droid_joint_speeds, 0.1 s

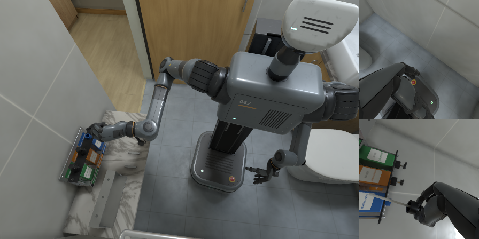R joints -43 43 12 128 -54 -78 37, 293 -605 1047, -24 -95 -19, 83 -30 46, 0, tips 16 37 122, 24 58 124, 6 45 63, -14 43 56. L joints -55 15 -8 118 -151 50 -109, 195 138 662, 11 -77 -63, -26 -64 73, 96, tips 17 13 122, 29 -106 123, 6 -107 125, -18 -107 121. Torso joints 656. Base. Camera 510 -174 1700, -46 -15 -87, -28 96 -2

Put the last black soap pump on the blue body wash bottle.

[-0.83, 0.36, 0.82, -0.25, -0.40, 1.17, 0.34, 1.00, 0.000, 0.000, 0.000, 0.000, 0.000, 0.000, 0.000, 0.000, 0.000, 0.000, 0.000, 0.000, -0.02, 0.00, 0.01, 0.05, 0.00, 0.02, 0.01, 0.00, 0.000, 0.000, 0.000, 0.000, 0.000, 0.000, 0.000, 0.000, 0.000, 0.000, 0.000, 0.000, -0.012, 0.000, 0.000, 0.00]
